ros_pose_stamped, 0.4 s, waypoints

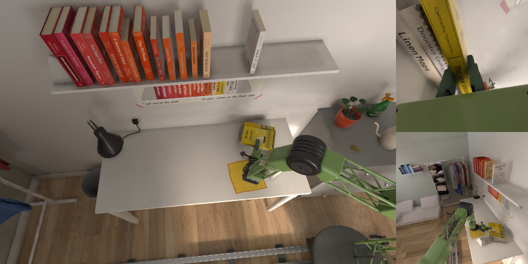R 896 -366 856, 10 -99 -3, 0 -3 100, 23. Base. Camera 989 369 2093, 20 -46 -87, -93 -37 -2
pose: {position: {x: 0.8961, y: -0.3660, z: 0.8560}, orientation: {x: 0.716, y: 0.037, z: 0.036, w: 0.697}}
gripper: {position: 0.0232}
base: {forward: 0.0000, left: 0.0000, turn_left: 0.000}

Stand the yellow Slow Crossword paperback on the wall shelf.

pose: {position: {x: 0.8959, y: -0.3659, z: 0.8549}, orientation: {x: 0.716, y: 0.037, z: 0.036, w: 0.696}}
gripper: {position: 0.0114}
